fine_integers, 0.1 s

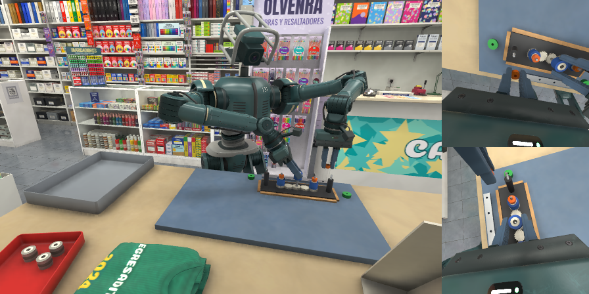R 459 19 91, 35 54 -77, 85 -53 1, 27. L 486 119 120, 0 0 -100, -53 -85 0, 17. Base. Camera 1043 -482 454, -88 32 -35, 34 94 1
45878,1892,9058,-23455,-13060,-8565,2652,48601,11941,11979,-30165,8618,17,1678,0,0,0

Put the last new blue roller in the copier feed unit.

45896,1887,8276,-23449,-13062,-8575,1,48601,11943,11980,-30162,8616,25,0,2,8,0
